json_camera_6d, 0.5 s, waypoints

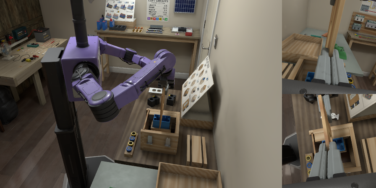R 117 -46 1119, 8 47 88, 98 11 -15, 5. L 133 -13 1252, -18 52 -83, -98 -11 15, 5. Base. Camera 934, 1 -84 -54
{"right": {"position": [0.117, -0.046, 1.119], "rotation": [0.165, -0.877, 0.452, 0.983, 0.108, -0.149], "gripper": 0.005}, "left": {"position": [0.133, -0.013, 1.252], "rotation": [0.014, -0.845, -0.535, -0.983, -0.109, 0.147], "gripper": 0.005}, "base": [0.000, 0.000, 0.000]}

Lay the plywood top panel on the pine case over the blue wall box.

{"right": {"position": [0.117, -0.054, 1.114], "rotation": [0.163, -0.877, 0.452, 0.983, 0.106, -0.148], "gripper": 0.025}, "left": {"position": [0.133, -0.013, 1.252], "rotation": [0.015, -0.845, -0.535, -0.983, -0.110, 0.145], "gripper": 0.000}, "base": [0.000, 0.000, 0.000]}
